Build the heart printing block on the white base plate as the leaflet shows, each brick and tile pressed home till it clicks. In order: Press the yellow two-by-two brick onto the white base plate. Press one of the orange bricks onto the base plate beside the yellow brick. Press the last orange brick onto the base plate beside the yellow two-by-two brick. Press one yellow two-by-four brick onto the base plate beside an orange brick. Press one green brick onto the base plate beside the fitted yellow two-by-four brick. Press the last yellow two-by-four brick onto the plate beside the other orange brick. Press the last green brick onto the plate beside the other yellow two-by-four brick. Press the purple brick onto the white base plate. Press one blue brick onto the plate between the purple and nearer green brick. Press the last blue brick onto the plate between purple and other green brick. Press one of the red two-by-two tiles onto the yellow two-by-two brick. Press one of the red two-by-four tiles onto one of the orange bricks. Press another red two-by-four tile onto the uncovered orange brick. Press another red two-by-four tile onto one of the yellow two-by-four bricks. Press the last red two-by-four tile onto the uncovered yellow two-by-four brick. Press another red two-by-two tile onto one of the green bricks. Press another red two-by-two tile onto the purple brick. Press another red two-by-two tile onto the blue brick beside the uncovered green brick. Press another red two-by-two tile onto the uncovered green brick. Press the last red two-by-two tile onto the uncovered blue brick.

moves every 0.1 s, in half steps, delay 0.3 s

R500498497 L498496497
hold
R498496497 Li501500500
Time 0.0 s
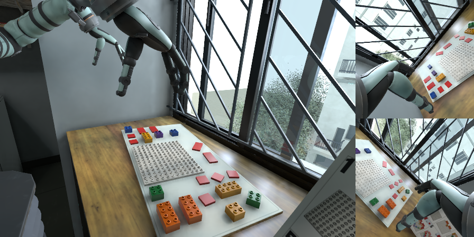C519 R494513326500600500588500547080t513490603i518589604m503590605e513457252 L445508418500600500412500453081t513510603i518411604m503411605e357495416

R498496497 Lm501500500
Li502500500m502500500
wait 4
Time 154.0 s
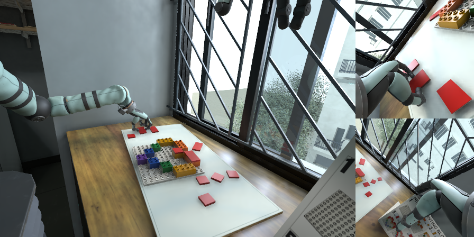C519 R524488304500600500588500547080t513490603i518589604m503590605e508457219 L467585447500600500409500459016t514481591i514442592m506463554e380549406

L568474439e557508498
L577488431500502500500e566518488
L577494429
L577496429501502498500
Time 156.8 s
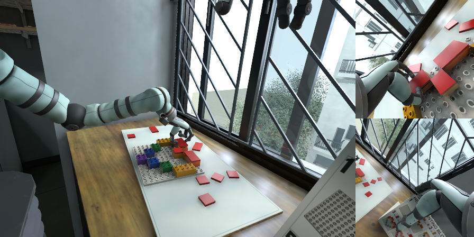C519 R524487303500600500588500547080t513490603i518589604m503590605e507457219 L512578406500600501408500461016t514481591i514441592m506463554e418552396

L500488500i500497500
L498484499t499500500i500503500m500501509
L494486500i500505500
L492490500t499500500i500505500
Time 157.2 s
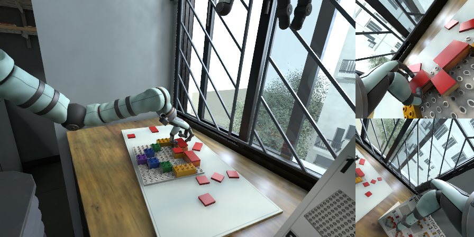C519 R524488304500600500588500547080t513490603i518589604m503590605e507457219 L512578406500600501408500460020t514483591i514439592m506463554e418552396

Li501505500
Lt501497500i501502499m500500499
Lt501498500i500502500m499500500
L498498499t501495500
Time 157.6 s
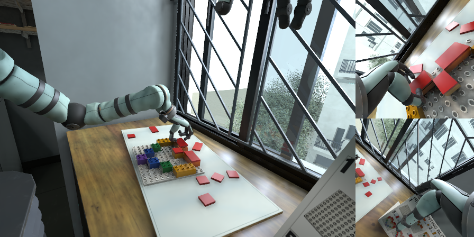C519 R524488303500600500588500547080t513490603i518589604m503590605e507457218 L511576406500600501408500460017t513483591i514443592m506464563e418552397

Lt501495500i500501500
L498500499t500495500
Lt500496500
L498500499t500500499i500503499
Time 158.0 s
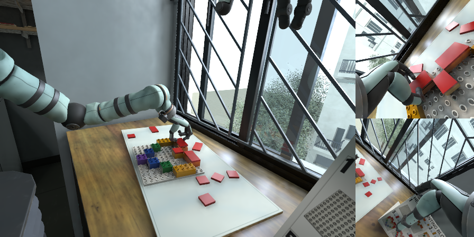C519 R524488304500600500588500547080t513490603i518589604m503590605e507457218 L511576406500600501408500460013t514481591i515446592m505464562e418552397

L498506499t500500499i500501500
L496512499i500501500
L496514499t500497499i500503499m501500498
L496518499t500496499m501500497
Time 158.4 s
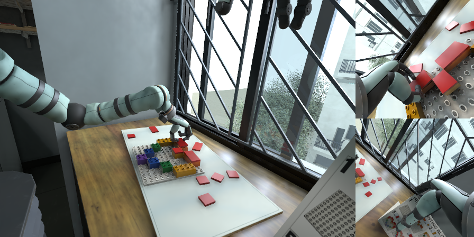C519 R524488304500600500588500547080t513490603i518589604m503590605e507457218 L511577406500600501408500460008t514476590i515447591m505464562e418552397

L498524499
L498528499i500502501m500500497
L498526499
L498522499m500500497
